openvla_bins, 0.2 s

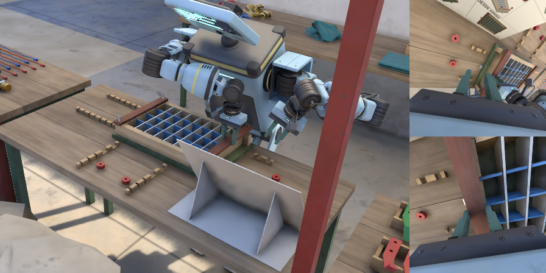R 93 13 1704, -5 86 51, -81 -34 48, 35. L 228 2 1491, -40 63 66, -81 -58 6, 30. Base. Camera 960, 5 -86 -51

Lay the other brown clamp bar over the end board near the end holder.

128 132 130 128 128 128 1 128 128 128 128 128 128 70 128 128 128
